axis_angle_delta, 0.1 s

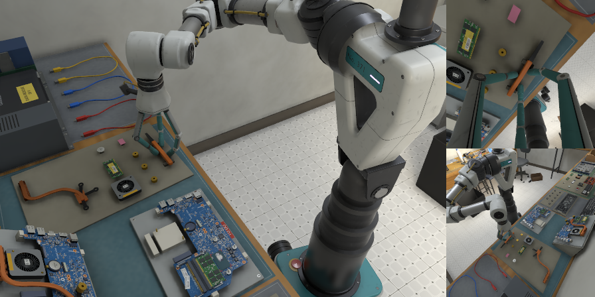R 452 -259 21, 0 0 -100, -95 -32 0, 29, tips 0 -14 198, 21 12 200, -21 12 199. Base. Camera 492 487 694, -20 -71 -68, -96 28 0

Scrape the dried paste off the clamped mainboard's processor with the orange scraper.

position: 0.0 -0.1 0.0; gripper: 2.3; thumb: 0.0 0.9 -0.1; index: 0.0 0.0 0.0; middle: 0.0 0.0 0.1
base: 0.0 0.0 0.0
